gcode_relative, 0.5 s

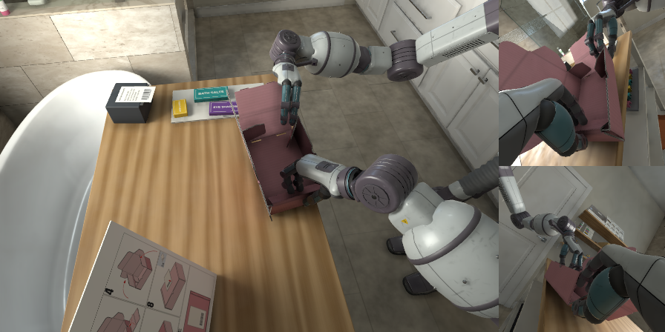R 706 -216 85, 16 69 -71, 16 69 71, 28, tips 22 34 153, 30 83 155, 6 82 155. L 723 27 67, 20 -6 -98, -59 79 -17, 21, tips 14 -36 153, 29 -71 151, 7 -83 154. Base. Camera 897 404 723, -7 -59 -81, -99 14 -2

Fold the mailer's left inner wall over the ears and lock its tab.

T1 G91 G1 X3.3 Y-7.6 Z-2.4 A0.0 B0.0 C0.0 S20.3
T1 M100 (thumb) -1.3 -0.8 0.7
T1 M100 (index) -0.3 -1.4 -1.0
T2 G91 G1 X3.1 Y24.5 Z-0.5 A4.4 B0.1 C-6.2 S1.4
T2 M100 (thumb) 0.5 -4.9 -1.9
T2 M100 (index) 0.3 4.0 -0.6
T2 M100 (middle) 0.3 2.6 -0.8
